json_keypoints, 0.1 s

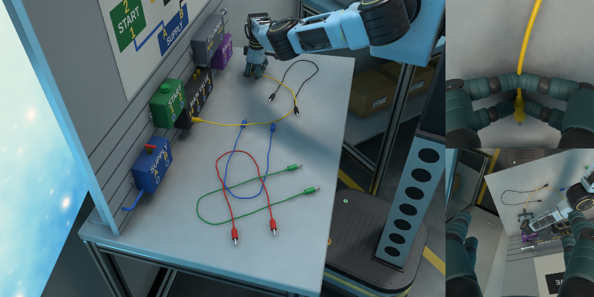R 280 -61 610, 0 0 -100, 0 100 0, 112, tips 19 -66 131, 19 66 131, -19 66 131, -19 -66 131. L 530 -18 -8, 5 1 -100, -15 99 0, 0, tips 18 4 106, 19 -5 106, -19 -12 107, -19 11 107. Base. Camera -96 1108 835, 43 -59 -68, -85 -53 -7
{"right": {"points": [279.8, -61.4, 730.0, 279.5, -127.2, 610.0, 279.5, 4.5, 610.0], "thumb": [18.6, -65.8, 131.2], "index": [18.6, 65.7, 131.2], "middle": [-18.6, 65.7, 131.2], "ring": [-18.6, -65.7, 131.2]}, "left": {"points": [523.3, -18.9, 111.9, 528.0, -7.9, -7.9, 531.1, -27.7, -7.9], "thumb": [18.5, 4.0, 105.5], "index": [18.6, -5.2, 105.6], "middle": [-18.6, -11.8, 107.1], "ring": [-18.6, 11.2, 107.0]}, "base": [0.0, 0.0, 0.000]}

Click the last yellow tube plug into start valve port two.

{"right": {"points": [280.0, -61.1, 729.9, 279.7, -127.1, 610.1, 279.7, 4.6, 609.8]}, "left": {"points": [517.6, 2.3, 141.8, 522.1, 13.4, 22.0, 525.3, -6.9, 22.0], "thumb": [18.4, -9.7, 92.8], "index": [18.6, 14.8, 83.5], "middle": [-18.6, 11.6, 81.8], "ring": [-18.6, -11.9, 81.8]}, "base": [0.2, 0.0, 0.000]}
